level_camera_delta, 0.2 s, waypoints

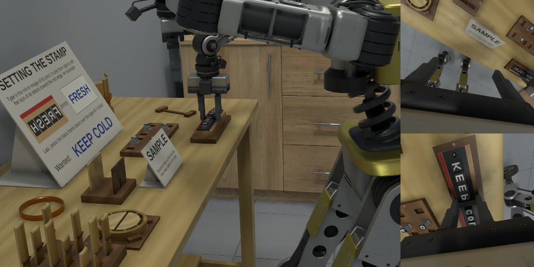R -6 603 1797, 0 100 0, 97 0 -24, 33. L -77 369 1442, 0 100 0, -5 0 100, 110. Base. Camera 1427, -2 34 94, 100 6 0

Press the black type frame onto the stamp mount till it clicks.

R500503500500499500487 L500500500 B499500500
